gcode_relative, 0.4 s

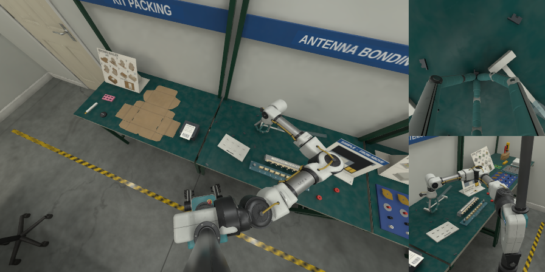R 545 -518 15, 0 0 -100, -21 -98 0, 3, tips 0 -10 198, 6 4 199, -5 3 199. Base. Camera 131 -20 969, 41 -6 -91, -16 -99 -1

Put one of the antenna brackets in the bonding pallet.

G91 G1 X0.4 Y0.1 Z20.8 A0.0 B0.0 C0.0 S0.0
